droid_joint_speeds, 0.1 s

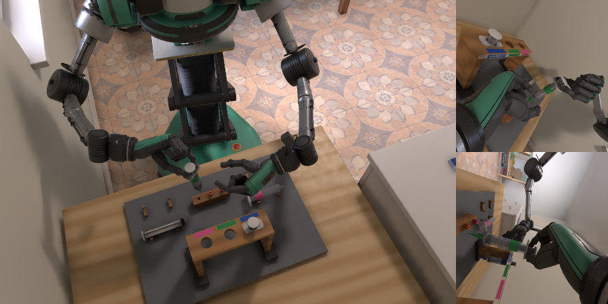R joints 51 40 -33 92 119 -57 -128, 588 -68 222, 70 62 -34, -59 78 20, 4, tips 14 34 124, 17 62 125, 7 45 63, -10 43 56, -21 38 54. L joints 55 21 -31 66 103 -68 20, 590 13 168, -47 -85 -23, -88 44 18, 21, tips 15 -22 124, 15 -72 125, 6 -43 74, -10 -40 66, -22 -39 60. Torso joints 230. Base. Camera 1027 -22 1000, -52 6 -85, 17 98 -3

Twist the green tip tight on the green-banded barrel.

[-0.11, -0.27, 0.27, -0.38, 0.68, -0.06, 0.00, 1.00, 0.000, 0.000, 0.000, 0.000, 0.000, 0.000, 0.000, 0.000, 0.000, 0.000, 0.000, 0.000, 0.000, 0.000, 0.000, 0.36, 0.65, -0.26, 0.68, -0.27, -0.30, 1.32, 0.78, 0.000, 0.000, 0.000, 0.000, 0.000, 0.000, 0.000, 0.000, 0.000, 0.000, 0.000, 0.000, 0.000, 0.000, 0.000, 0.000, 0.000, 0.000, 0.00]
